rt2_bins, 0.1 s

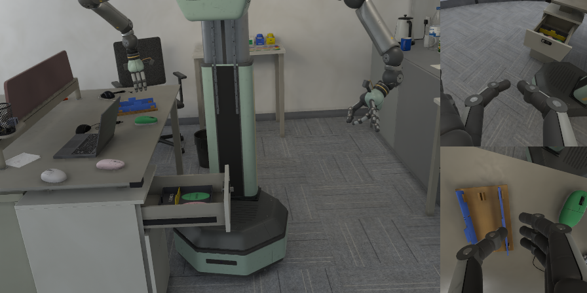R -238 -484 343, 0 9 -100, 89 46 4, 18, tips 0 -18 145, 23 17 146, 0 17 146, -23 17 146. L 208 537 327, 53 -63 -57, -77 -64 0, 10, tips 0 15 145, 23 -102 129, 0 -12 147, -23 -101 131. Base. Camera 1894 413 912, -90 -21 -38, -20 98 -6

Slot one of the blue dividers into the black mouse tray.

0 123 130 126 127 129 129 219 128 128 128 128 128 128 128 128 128 128 128 128 128 128 128 128 128 128 235 128 128 128 128 128 128 128 128 128 128 128 128 128 128 128
